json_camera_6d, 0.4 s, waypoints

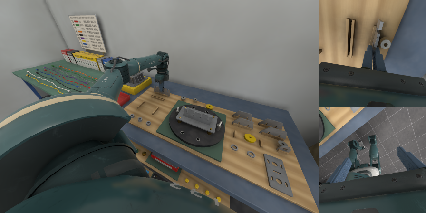R 325 101 30, 0 77 64, 66 48 -58, 110. L 13 -121 748, -1 77 64, 48 -56 68, 5. Base. Head 49 40. Camera 441, 0 -77 -64
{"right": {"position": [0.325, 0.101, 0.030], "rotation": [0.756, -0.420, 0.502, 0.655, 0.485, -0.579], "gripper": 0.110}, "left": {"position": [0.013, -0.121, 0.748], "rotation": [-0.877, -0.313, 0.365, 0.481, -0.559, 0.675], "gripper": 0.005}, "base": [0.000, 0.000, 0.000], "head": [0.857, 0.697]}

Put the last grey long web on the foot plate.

{"right": {"position": [0.325, 0.101, 0.030], "rotation": [0.756, -0.420, 0.502, 0.655, 0.485, -0.579], "gripper": 0.110}, "left": {"position": [0.013, -0.146, 0.727], "rotation": [-0.877, -0.312, 0.365, 0.480, -0.560, 0.675], "gripper": 0.000}, "base": [0.000, 0.000, 0.000], "head": [0.856, 0.697]}
